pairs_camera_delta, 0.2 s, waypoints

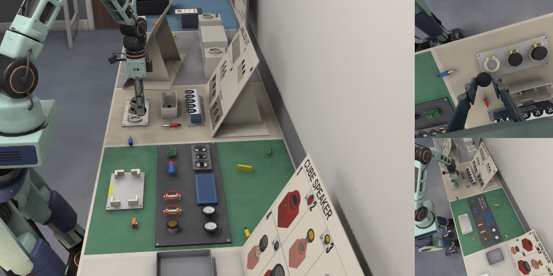R -228 -109 1980, 3 88 47, -7 -47 88, 38. Base. Camera 894, -2 -88 -47

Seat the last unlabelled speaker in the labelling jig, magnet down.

position x=-19 y=-6 z=+26 rotation rx=-0.2 ry=-7.5 rz=-4.0 grip=-38 | base forward=+0 left=+0 turn_left=+0.0
